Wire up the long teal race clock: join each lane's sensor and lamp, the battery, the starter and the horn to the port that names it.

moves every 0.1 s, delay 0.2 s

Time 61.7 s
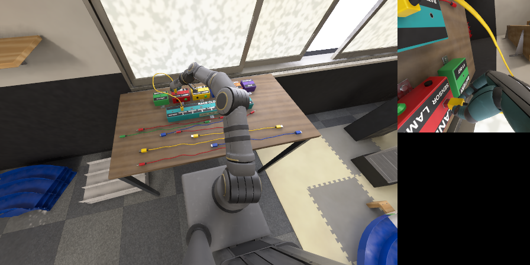C558 R464638413485584552403497477003t513530604i514552605m506538553e527579328

R502506500501501502500m500500499
R501508501
R501509501
R501509501
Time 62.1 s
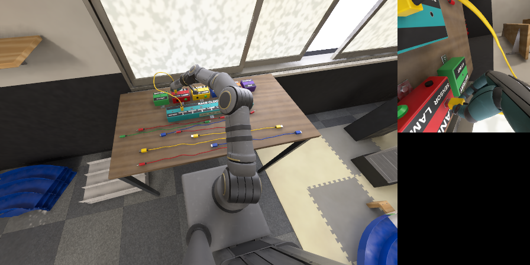C558 R465639413484583553402494479002t513531604i513552605m506538553e529578328

R502510500
R502511500
R502513501
R502514501
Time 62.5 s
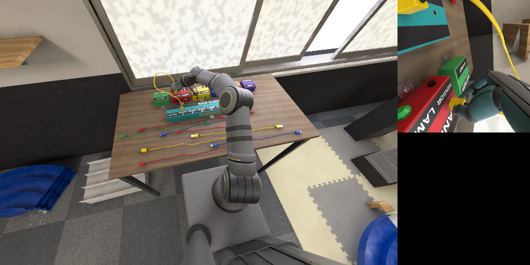C558 R465640414483583554402494479002t512531604i513553605m506538553e529579329

R502513501
R502514501
R502514501t507532482
hold
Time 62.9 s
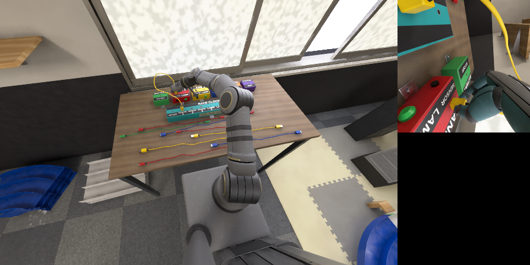C558 R465641414483583554402493479001t510532603i513553605m506538553e530579329

R502513502
hold
hold
hold
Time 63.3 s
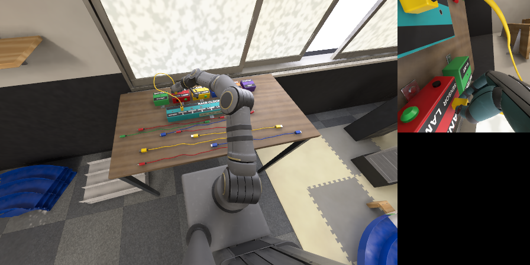C558 R465642414483582554402493480001t508533603i513554605m506538553e530579330

R501505501t504517493i503480493
R501500500t501500500i500499500
Rt500499500i500501500
R500500500t500498500i500501500
Rt500498500i500501500
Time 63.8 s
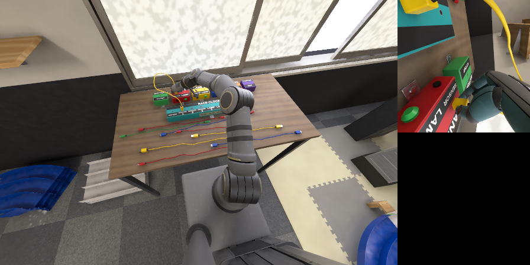C558 R465642413483583554402493480002t508532603i512555606m506538553e530579329

Rt501498500i501501500
Rt503490500i501505499m500499504
Rt503491501m500498506
Rt503493501i500502500m500498506
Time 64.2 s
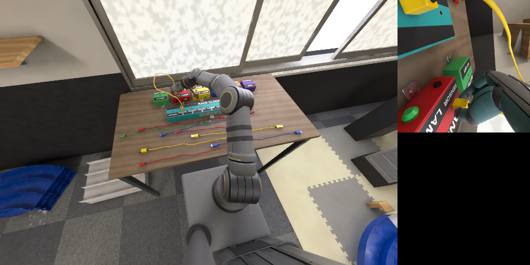C558 R465642413484583553402494479007t508529603i513558606m506538553e530579329

R501498500t502497501i499498500m499500505
R505492496m499501504
R511485491i500498500
R520478486t501500500
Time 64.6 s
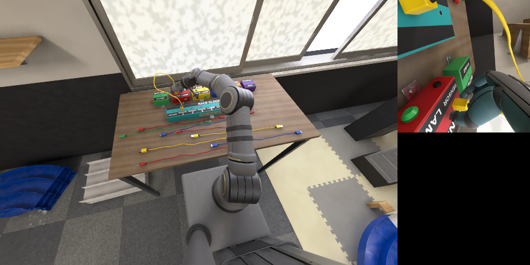C558 R465642413484583553402494479015t512520604i513560605m505536560e530579329

R529473483e517471480
R539472481e521469476
R547474479
R551477475
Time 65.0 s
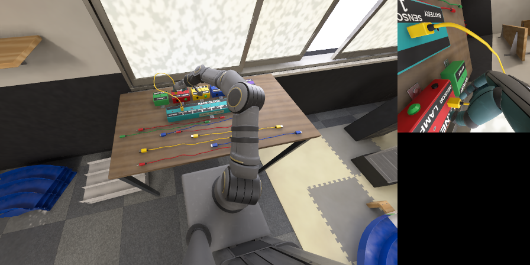C558 R472634408484583554402494479015t512520604i513559605m505537562e534572324

R550479470
R543482460
R534484451499499500500
R526487441
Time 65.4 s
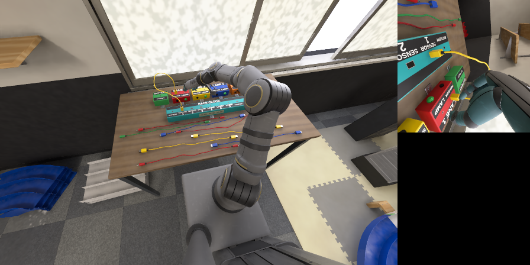C558 R488627399484583554402494480015t513520604i513559605m505537562e543562314

R520490436498498500500
R518493433496495499500
R518497434493492498500
R520501437490486496500
